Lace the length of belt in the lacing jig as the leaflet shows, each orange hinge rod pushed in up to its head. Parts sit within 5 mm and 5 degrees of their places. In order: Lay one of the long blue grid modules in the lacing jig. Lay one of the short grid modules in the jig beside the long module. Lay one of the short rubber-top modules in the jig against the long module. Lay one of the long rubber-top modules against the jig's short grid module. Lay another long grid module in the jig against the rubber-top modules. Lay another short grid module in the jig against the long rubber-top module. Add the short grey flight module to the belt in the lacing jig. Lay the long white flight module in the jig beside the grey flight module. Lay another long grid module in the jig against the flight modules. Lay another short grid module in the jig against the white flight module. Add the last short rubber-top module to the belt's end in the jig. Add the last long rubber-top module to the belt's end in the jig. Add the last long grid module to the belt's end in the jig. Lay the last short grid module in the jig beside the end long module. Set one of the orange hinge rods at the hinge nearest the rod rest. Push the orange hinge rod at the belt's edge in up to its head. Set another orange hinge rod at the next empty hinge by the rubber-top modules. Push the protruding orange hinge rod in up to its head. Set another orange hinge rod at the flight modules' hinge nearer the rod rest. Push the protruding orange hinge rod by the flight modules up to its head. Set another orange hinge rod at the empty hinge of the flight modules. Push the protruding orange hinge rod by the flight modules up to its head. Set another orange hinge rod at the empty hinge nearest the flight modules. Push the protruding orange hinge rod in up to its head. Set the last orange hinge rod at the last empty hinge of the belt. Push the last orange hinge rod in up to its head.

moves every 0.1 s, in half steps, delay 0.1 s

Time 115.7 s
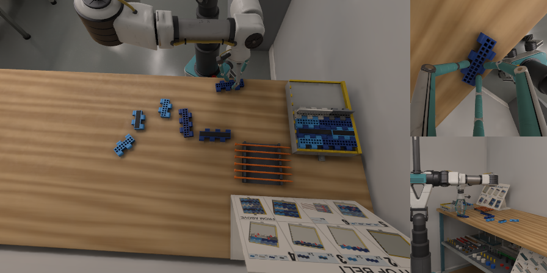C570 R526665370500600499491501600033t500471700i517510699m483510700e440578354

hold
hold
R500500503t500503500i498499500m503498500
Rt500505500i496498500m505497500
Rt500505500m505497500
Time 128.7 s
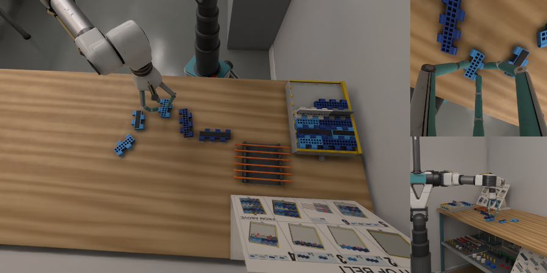C570 R454658338501600500401501512032t500471700i516510699m483510700e392573403

R503542500
R502526503
hold
hold
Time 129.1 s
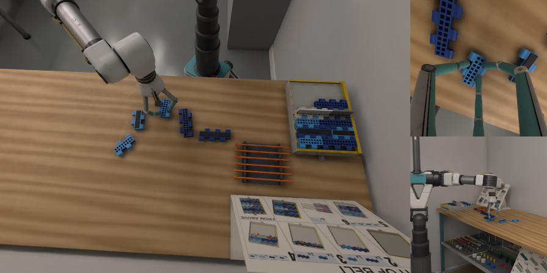C570 R454666338501600500401501512032t500471700i516510699m483510700e393574401

hold
R501498502t500503500i498499501m503498500
Rt500506500i497498501m505497500
Ri496497500m505497500
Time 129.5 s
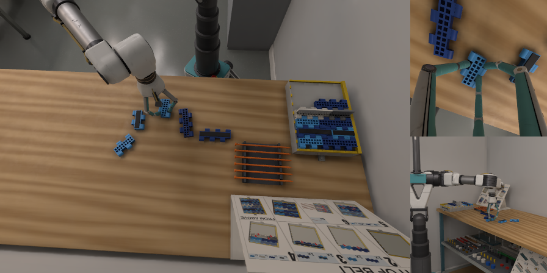C570 R454666338501600500401501512031t500472700i516510699m484509700e393574401

R501498502t500501499i499499499m501499499
Rt500505498i493496497m507496497
R501494502t500510497i487493495m513492495
R501474502t500514496i483490493m517490493e497508505
R501448502t500513497
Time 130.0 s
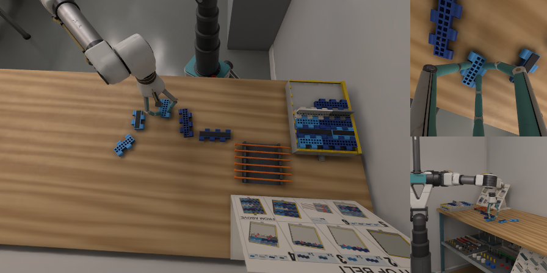C570 R454666338501600500401501512025t500476699i514508699m487508700e393574401

R510414502500496500500i484491494
R525394503500492500500
R555392502500482500500e515488468
R582408501500472500500e531498439
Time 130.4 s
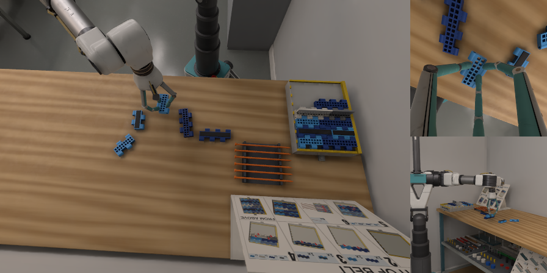C570 R455654338501600500401501510023t500476699i514508699m487508699e393572402

R610436499500464500500
R625464500500458500500
R634484501500456500500
R636494501500456500500
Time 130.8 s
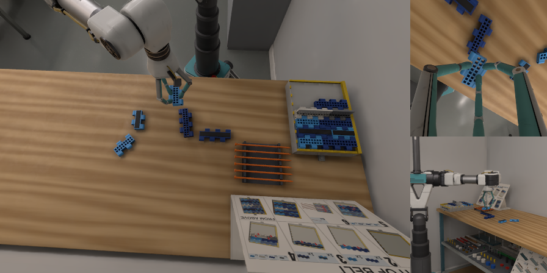C570 R472642338501600500400501491023t500476699i514508699m487508699e399572390

R636496501500456500500e585510398
R636498501500454500500
R636498501500454500500
R635498502499454498500
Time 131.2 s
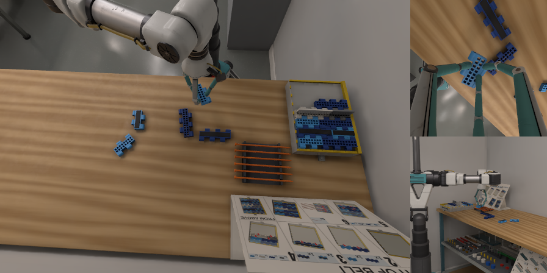C570 R495641337501600500406501465023t500476699i514508699m487508699e413572372

R635498502499456498500
R635496502499456498500
R635496502499456498500
R635496502499454498500
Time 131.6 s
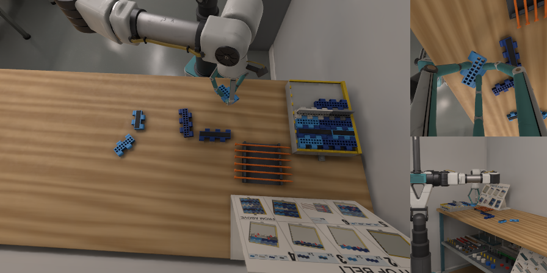C570 R519642337500600501419501441023t500476699i514508699m487508699e432573358

R632498502499454498500
R632496502499454498500
R632496502499456498500e625502467
R633496503499456498500e628498474
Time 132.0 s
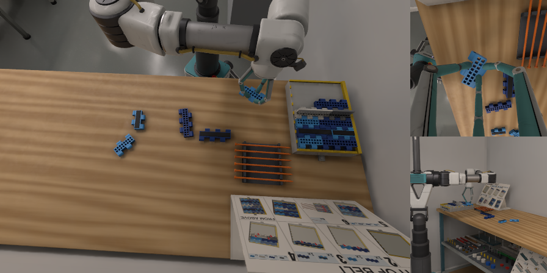C570 R539642337500600501436501423023t500476699i514508699m487508699e454575348

R635496502499456498500
R635496502499454498500
R632498502499454498500
R632500502499454498500i484492495
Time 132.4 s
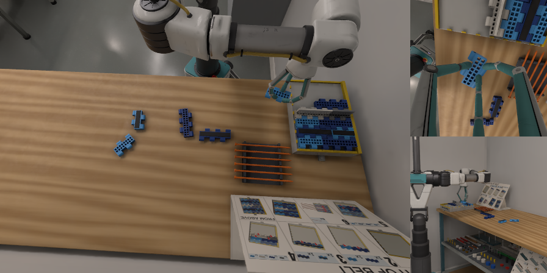C570 R562641336500600501458501409023t500476699i514508699m487508699e477574344

R627508501499458498500
R615518503499462498500
R579536503499474498500
R541548503499486498500
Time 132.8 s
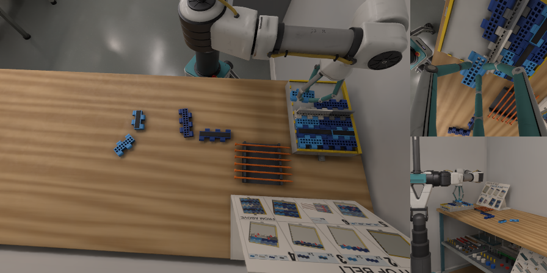C570 R588643336500600501487501401023t500477699i514508700m487508699e499575346

R510540502
R498520501499498498500
hold
hold
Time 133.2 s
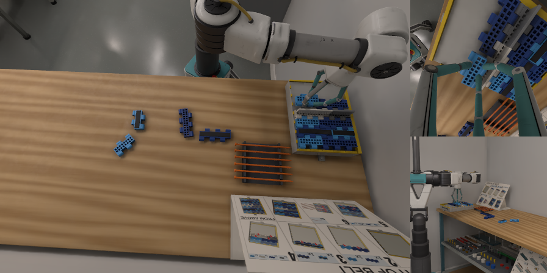C570 R593650336500600501493501400023t500477699i513508700m487508699e504578347

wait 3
R498496504
hold
hold
R498496504
hold
hold
R501500507484500502500t500510497i485492494m515492494
